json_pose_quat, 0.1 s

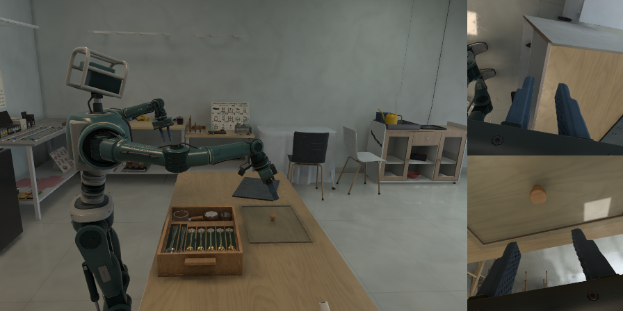R 670 -416 1096, 41 -12 -91, 26 97 -1, 60. L 373 379 1164, 22 -10 -97, 92 -30 24, 25. Base. Camera 93 -1541 1577, 33 91 -25, 94 -33 2
{"right": {"position": [0.670, -0.416, 1.096], "rotation": [0.215, 0.128, 0.968, -0.031], "gripper": 0.060}, "left": {"position": [0.373, 0.379, 1.164], "rotation": [0.109, 0.805, 0.580, 0.060], "gripper": 0.025}, "base": [0.000, 0.000, 0.000]}

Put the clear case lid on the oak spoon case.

{"right": {"position": [0.670, -0.416, 1.058], "rotation": [0.215, 0.126, 0.968, -0.031], "gripper": 0.046}}
